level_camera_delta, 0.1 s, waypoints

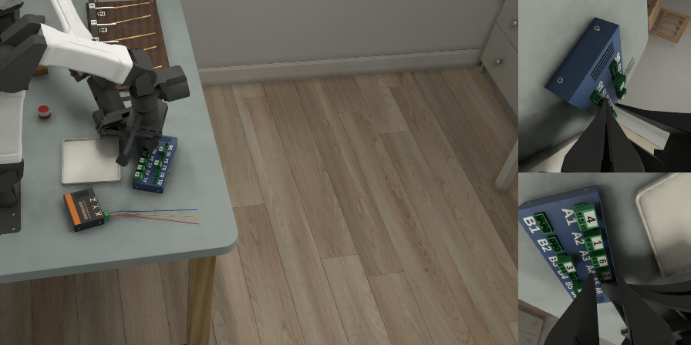R -150 1199 1108, 2 97 25, -99 -2 13, 25. L -145 1211 1143, 47 47 -74, 32 -88 -36, 0. Camera 1248, 7 75 66, 100 -9 0

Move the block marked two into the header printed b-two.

R502502500501499500500 L500500500501500499500
